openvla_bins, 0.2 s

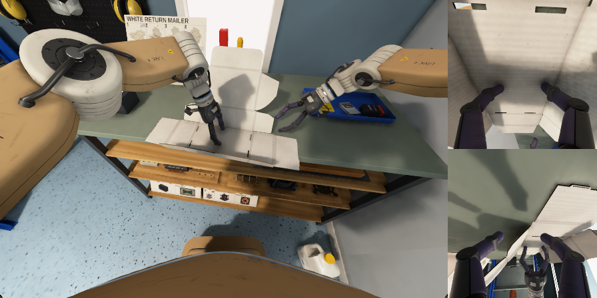R 217 -103 575, -65 45 61, -10 74 -66, 64, tips 0 -40 146, 0 40 147. L -13 -56 572, 31 63 71, 15 -77 61, 64, tips 0 41 146, 0 -40 146. Base. Head 0 52. Camera 433, 0 -62 -79

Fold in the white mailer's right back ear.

112 139 125 128 134 136 129 128 128 128 128 128 128 128 128 128 128 128 128 129 128 128 128 128 128 129 128 128 128 128 128
